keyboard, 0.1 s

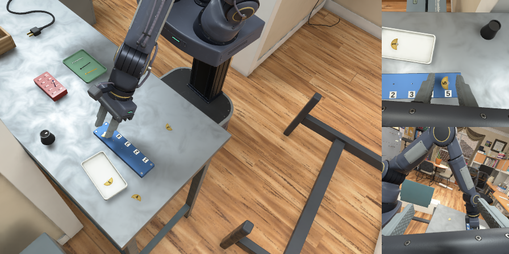R -236 469 813, 83 7 -56, -49 -40 -78, 110. L -162 740 442, -36 87 -34, -69 1 73, 36. Camera 791, 9 85 53, 99 -11 0

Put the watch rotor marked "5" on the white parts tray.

-
